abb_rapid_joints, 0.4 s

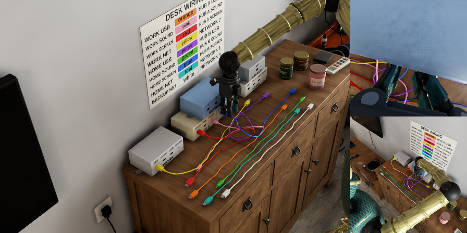R joints 122 22 57 102 -63 -67 65, 711 3 66, -1 0 -100, 0 -100 0, 29. Torso joints 559. Camera -136 1241 1211, 54 -57 -62, -76 -65 -6
MoveAbsJ [122.0,22.4,56.8,102.3,-62.6,-67.0,65.4], vmax, fine, tool0;
g_MoveTo 29.0;
Set_torso [559.2];

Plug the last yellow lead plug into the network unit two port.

MoveAbsJ [126.9,25.1,54.3,105.9,-60.1,-66.3,81.8], vmax, fine, tool0;
